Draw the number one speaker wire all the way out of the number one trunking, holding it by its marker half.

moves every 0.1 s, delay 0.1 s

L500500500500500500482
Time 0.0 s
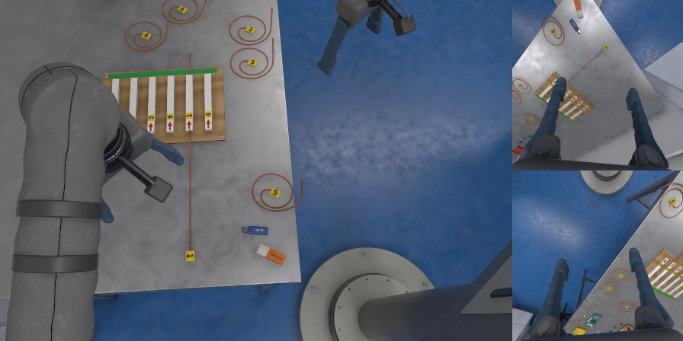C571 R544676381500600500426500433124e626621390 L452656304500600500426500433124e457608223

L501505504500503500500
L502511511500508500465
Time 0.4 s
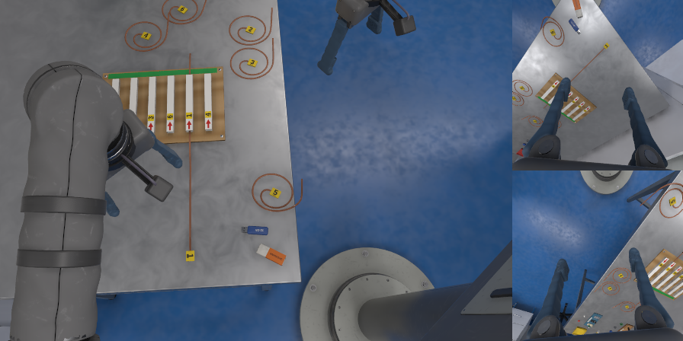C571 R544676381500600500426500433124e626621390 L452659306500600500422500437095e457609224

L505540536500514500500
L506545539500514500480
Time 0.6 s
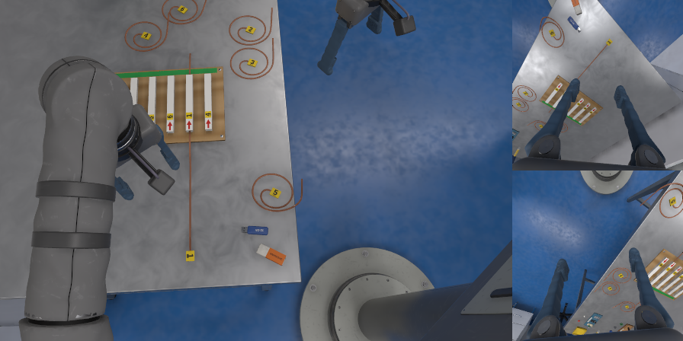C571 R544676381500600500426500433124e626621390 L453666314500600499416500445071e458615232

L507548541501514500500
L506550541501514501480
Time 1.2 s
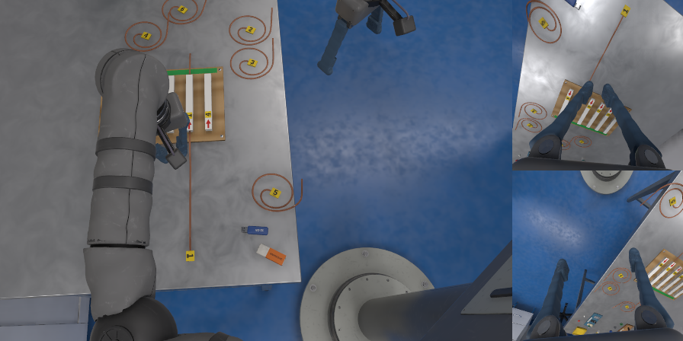C571 R544676381500600500426500433124e626621390 L456690332501600499406500466018e462629248

L504551528501514501500
L503547522501514501500
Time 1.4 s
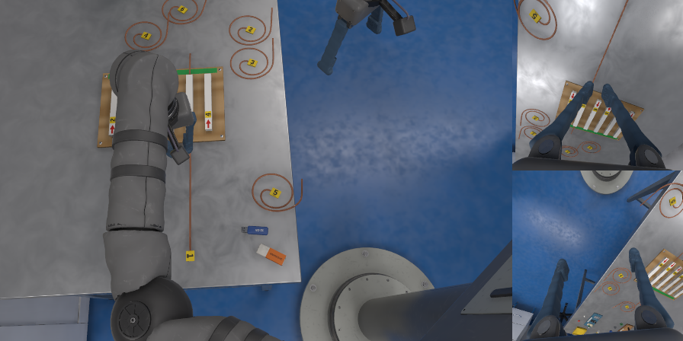C571 R544676381500600500426500433124e626621390 L457700338501600499403500475018e466634255

L502540515501514501500
L501533510501514501500
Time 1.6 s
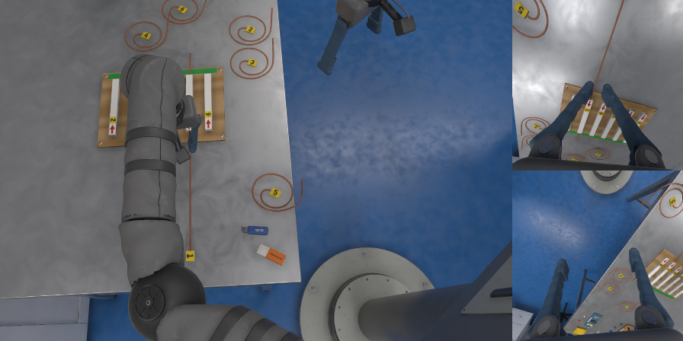C571 R544676381500600500426500433124e626621390 L458709342500600499401500485018e470641261

L500523505501511500500
L500512502
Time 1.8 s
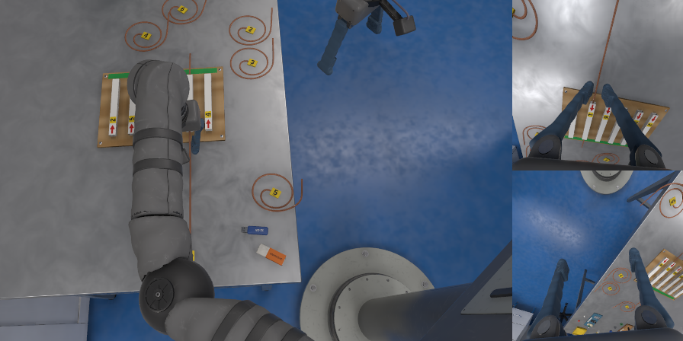C571 R544676381500600500426500433124e626621390 L458713343500600499400500491018e471643261

hold
L500501500
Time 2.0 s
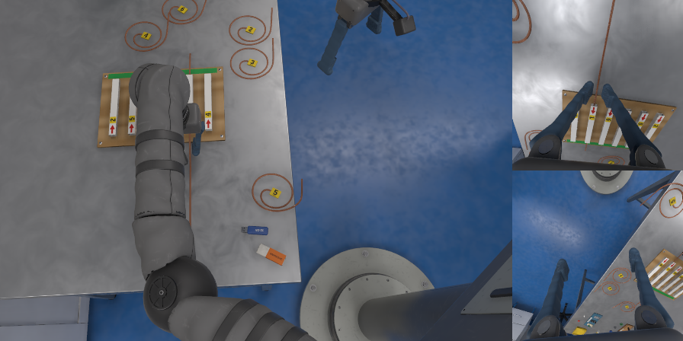C571 R544676381500600500426500433124e626621390 L458715344501600499400501495018e472645262

hold
hold
L499503500
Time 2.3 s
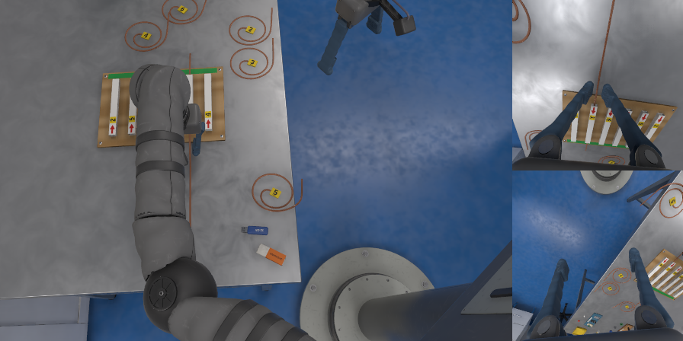C571 R544676381500600500426500433124e626621390 L458715344500600500400500495018e472645262

L499508500
L499513500
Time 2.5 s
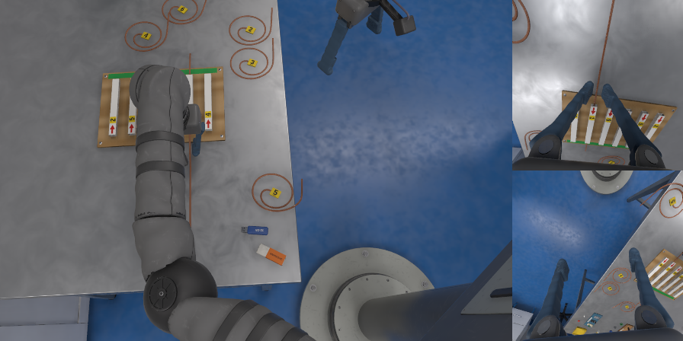C571 R544676381500600500426500433124e626621390 L458716344500600500400500495018e472645262

L500516501
L500516501
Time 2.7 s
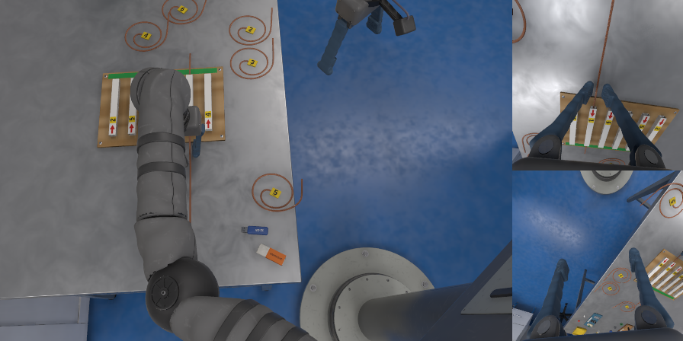C571 R544676381500600500426500433124e626621390 L458718343500600500400500495018e472646262

L500513501
L499509500
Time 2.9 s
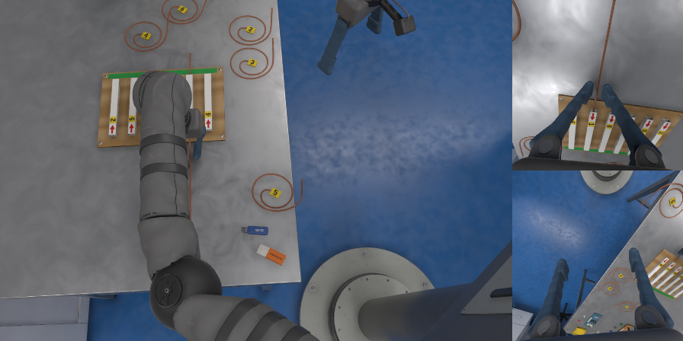C571 R544676381500600500426500433124e626621390 L458721344501600500400501495018e473647262

L500506500
hold
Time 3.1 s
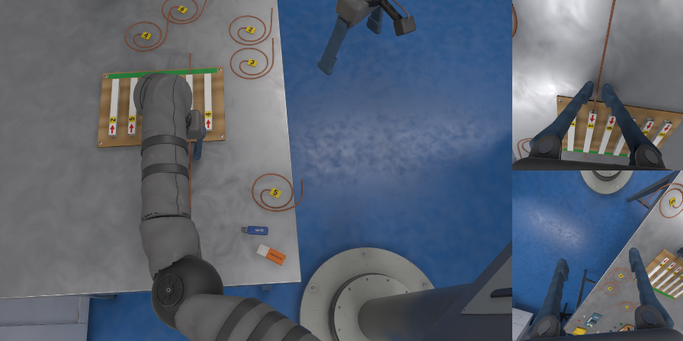C571 R544675381500600500426500433124e626621390 L458722344500600500400500495018e474648263

L500505500500500500482
hold
hold
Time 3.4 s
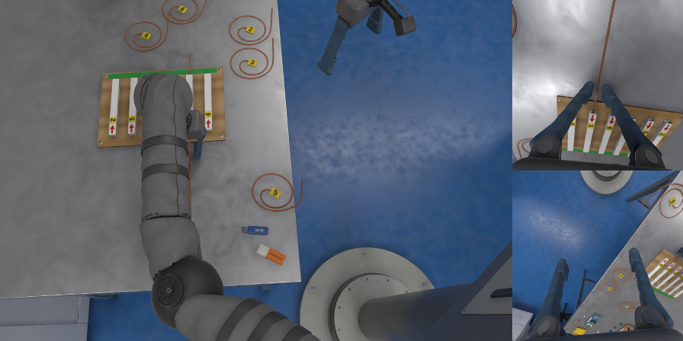C571 R544675381500600500426500433124e626621390 L458722344500600500400500495018e474648263

hold
L500503499
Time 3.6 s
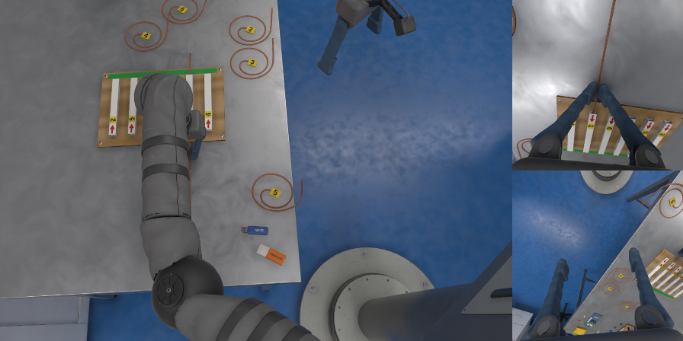C571 R544676381500600500426500433124e626621390 L458723344500600500400500495000e474648263

hold
hold
hold
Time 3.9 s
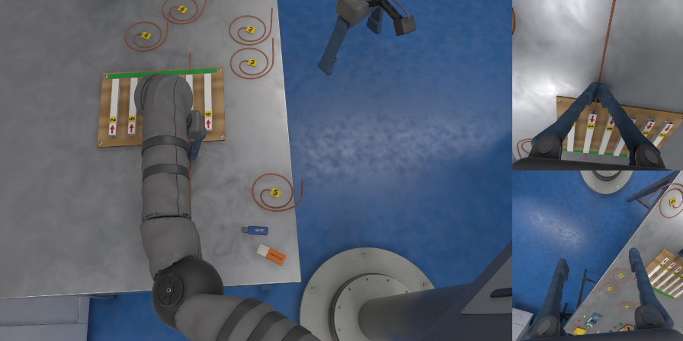C571 R544676381500600500426500433124e626621390 L458723344500600500400500495000e474648263

hold
hold
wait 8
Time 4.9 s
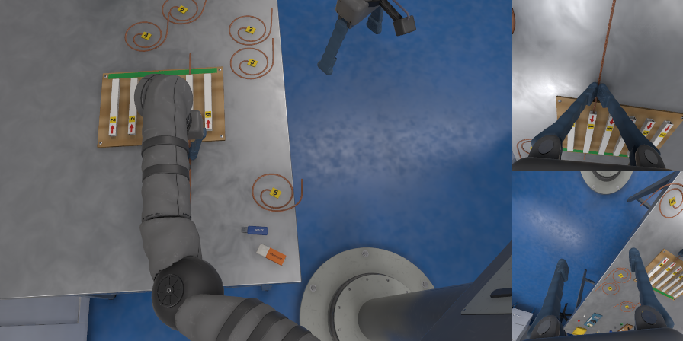C571 R544676381500600500426500433124e626621390 L458723344500600500400500495000e474648262

L493500498
L485496496
L471489491
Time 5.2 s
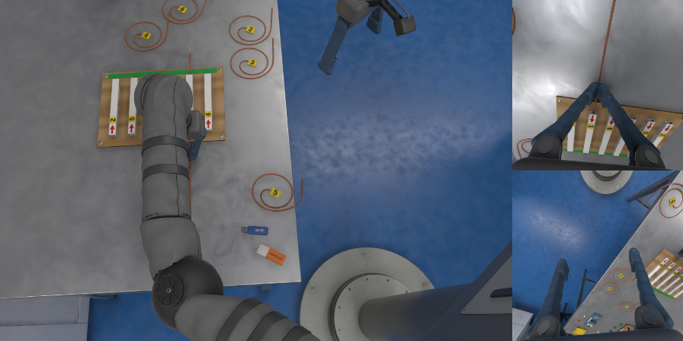C571 R544676381500600500426500433124e626621390 L457723344500600500400500495000e474648263

L463482488
L455478481
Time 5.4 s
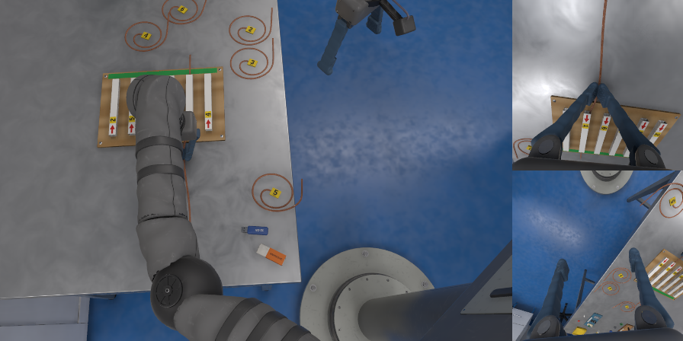C571 R544676381500600500426500433124e626621390 L451721342500600500400500495000e473646262

L451477475
L451478466
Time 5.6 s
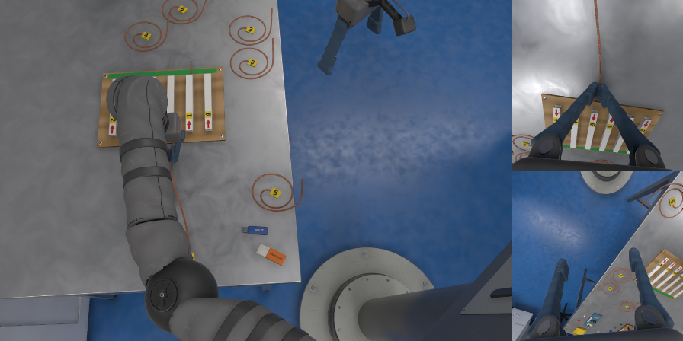C571 R544676381500600500426500433124e626621390 L444717339500600500400500495000e471644260

L454481459
L459486452
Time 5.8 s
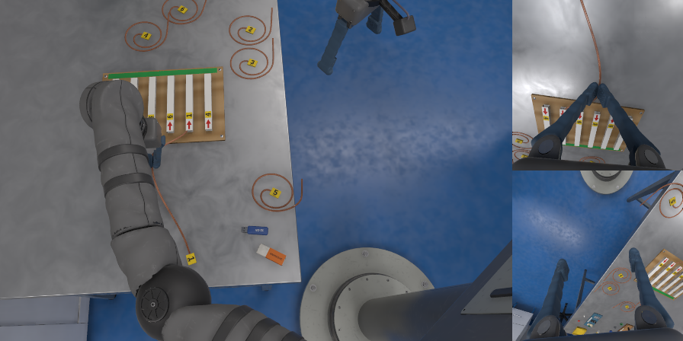C571 R544676381500600500426500433124e626621390 L437714335500600500400500495000e469643258

L463492446
L469499442
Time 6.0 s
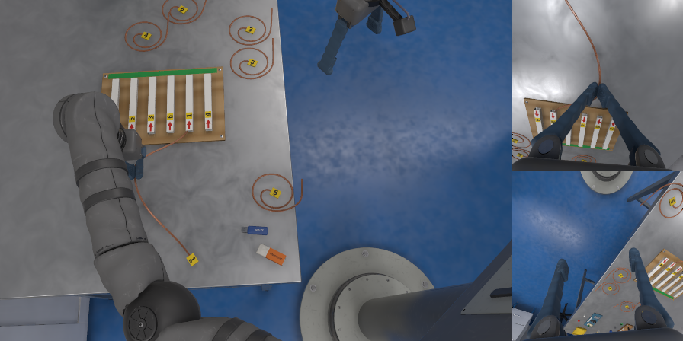C571 R544676381500600500426500433124e626621390 L428711324500600500400500495000e465641248

L473505441
L476512441
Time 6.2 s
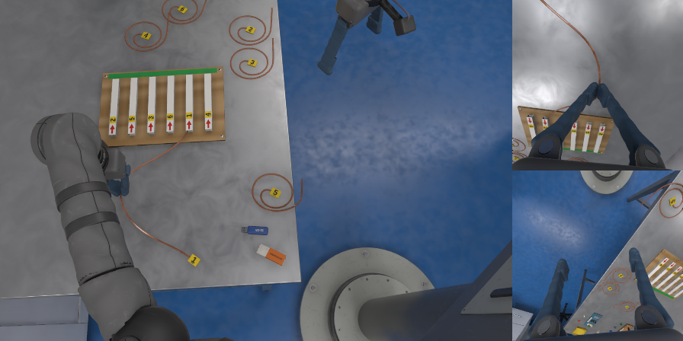C571 R544676381500600500426500433124e626621390 L422710314500600500400500495000e462642239

L478518442
L480522448
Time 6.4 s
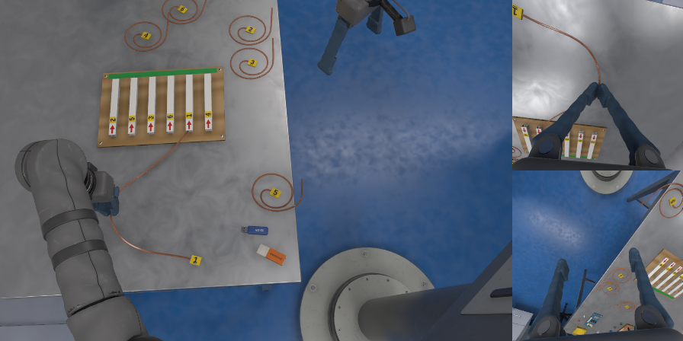C571 R544676381500600500426500433124e626621390 L418713304500600500400500495000e461643230

L482523455
L486521467
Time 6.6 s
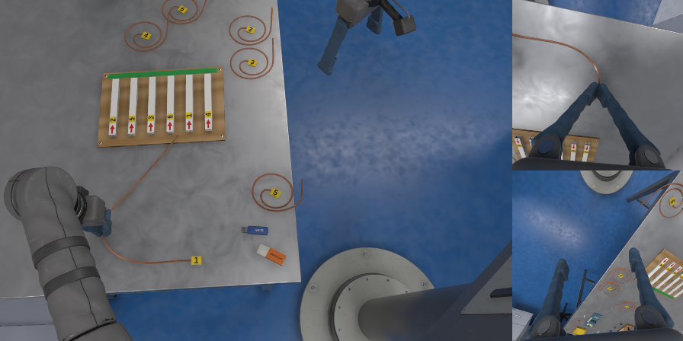C571 R544676381500600500426500433124e626621390 L414717294500600500400500495000e461645224

L489517476
L493510487
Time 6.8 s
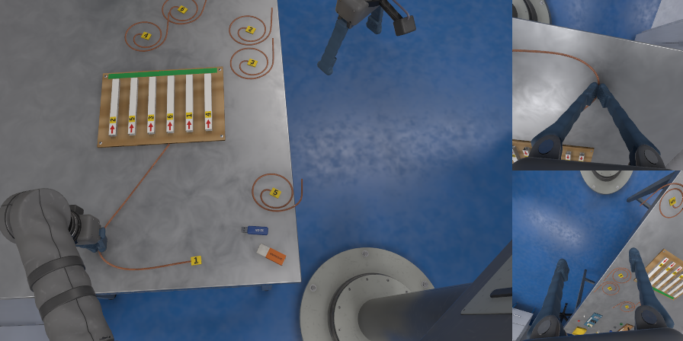C571 R544676381500600500426500433124e626621390 L412720289500600500400500495000e461646222

hold
hold
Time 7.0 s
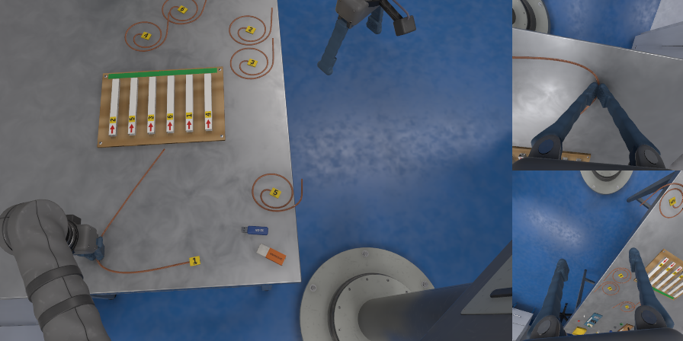C571 R544676381500600500426500433124e626621390 L411722287500600500400500495000e461646221

hold
L500500500500500500522
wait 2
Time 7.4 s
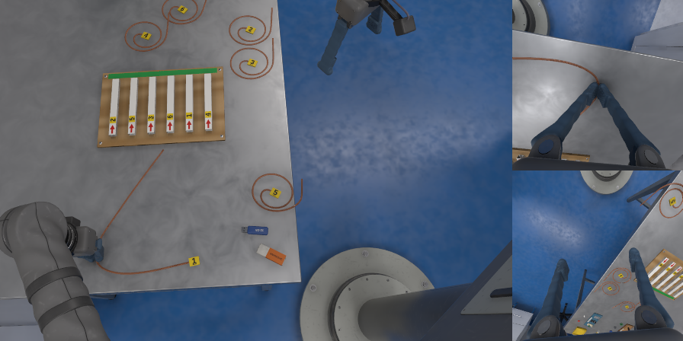C571 R544676381500600500426500433124e626621390 L410722287500600500400500495000e461646221

hold
hold
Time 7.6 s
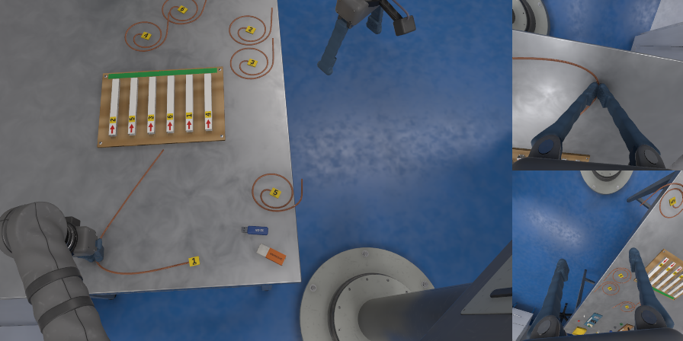C571 R544676381500600500426500433124e626621390 L410722287500600500400500495003e461646221

hold
L499500500
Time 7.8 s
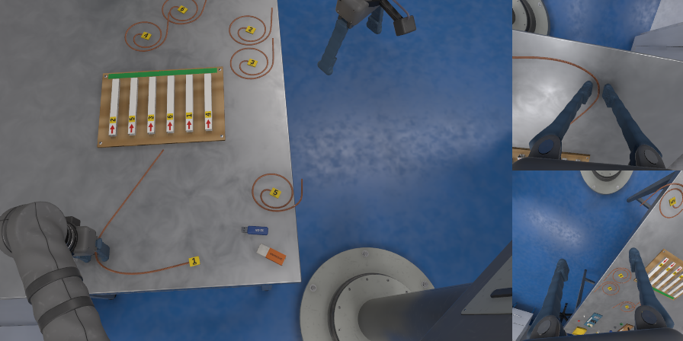C571 R544676381500600500426500433124e626621390 L410722286500600500400500495022e461646221

L500492500
L501481500500500500540
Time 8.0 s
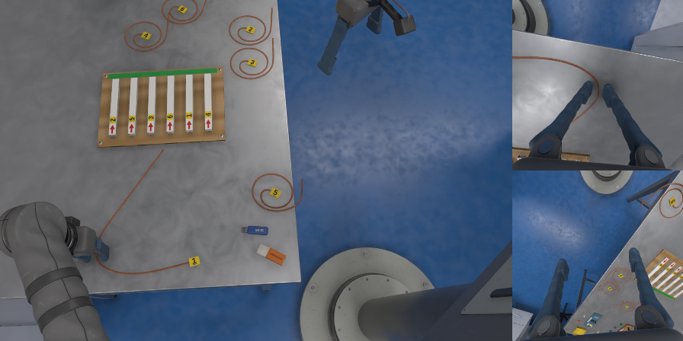C571 R544676381500600500426500433124e626621390 L410722286500600500400500495022e461646221

L502467499500500500540
L504457498500500500540
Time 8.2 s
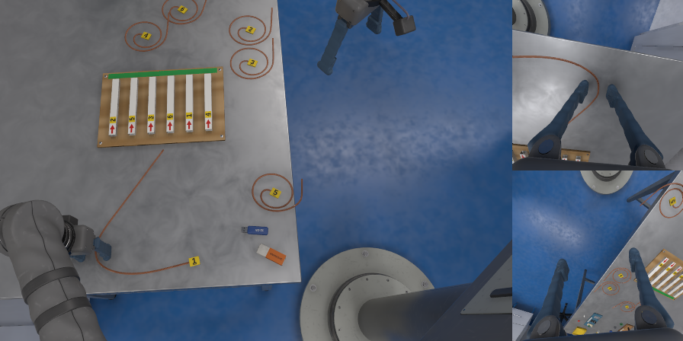C571 R544676381500600500426500433124e626621390 L411716286500600500400500495062e460644220

L506451497500500500540
L507451496500500500540
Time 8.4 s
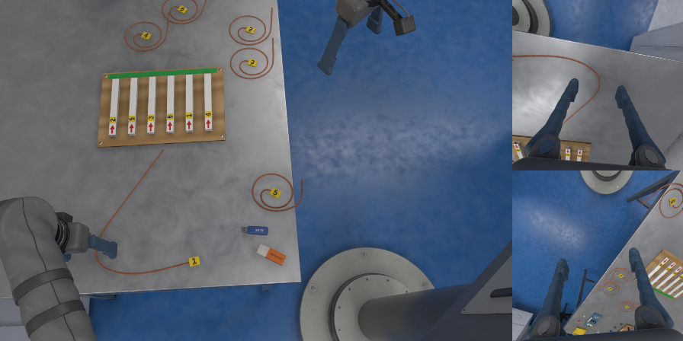C571 R544676381500600500426500433124e626621390 L412708286500600500400500495097e459641217

L507457497500500500527
L506467497
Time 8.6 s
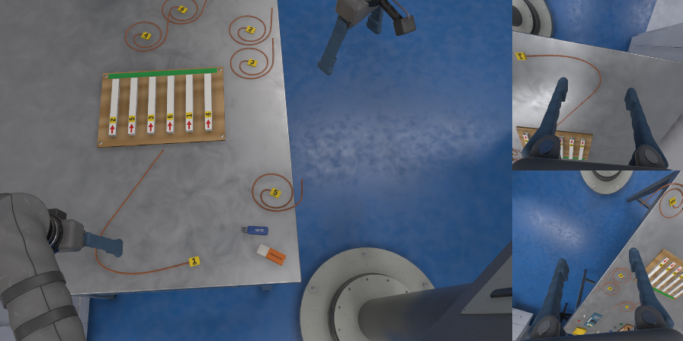C571 R544676381500600500426500433124e626621390 L413700285499600500400499495124e459637215

L504480498
hold
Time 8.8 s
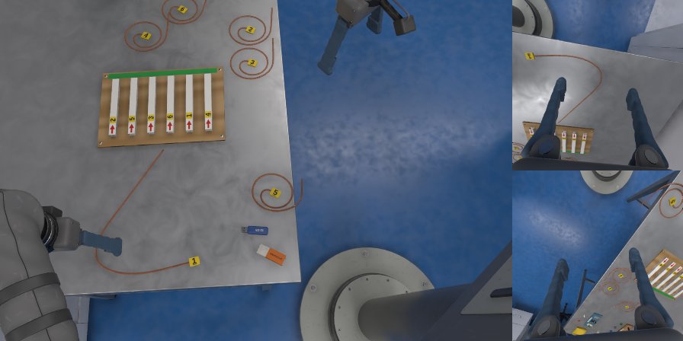C571 R544676381500600500426500433124e626621390 L414696285499600500400499495124e458636214

hold
hold
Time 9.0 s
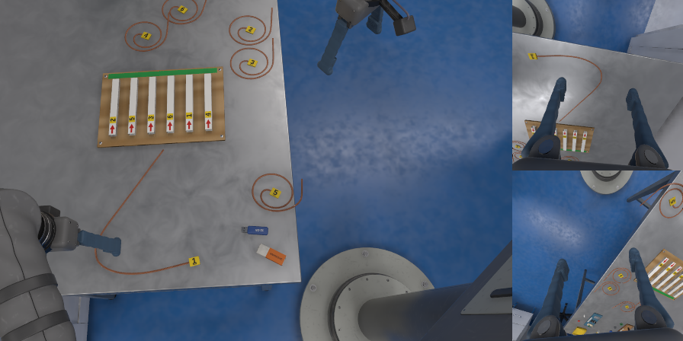C571 R544676381500600500426500433124e626621390 L414695285499600500400499495124e458635214

hold
hold
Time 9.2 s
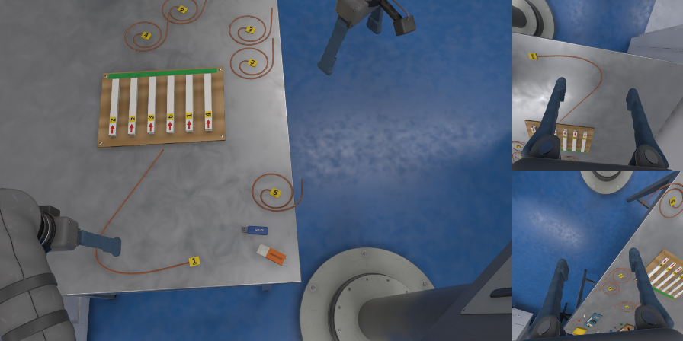C571 R544676381500600500426500433124e626621390 L414695285500600500400500495124e458635214

hold
hold
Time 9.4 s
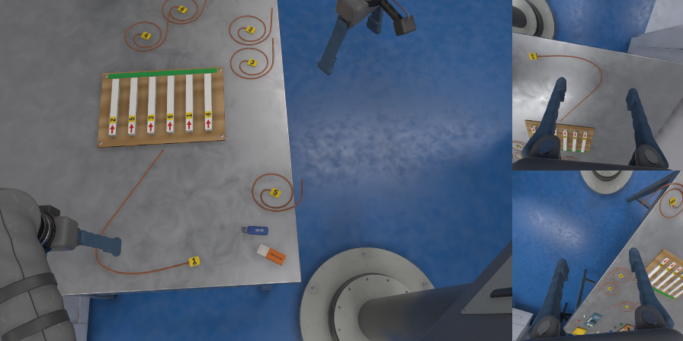C571 R544676381500600500426500433124e626621390 L414695285500600500400500495124e458635214

hold
hold
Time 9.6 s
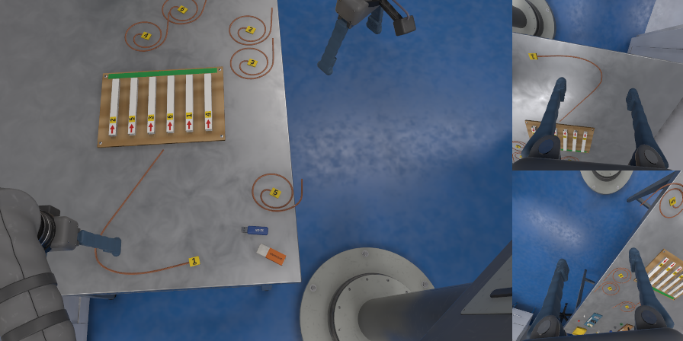C571 R544676381500600500426500433124e626621390 L414695285500600500400500495124e458635214

done
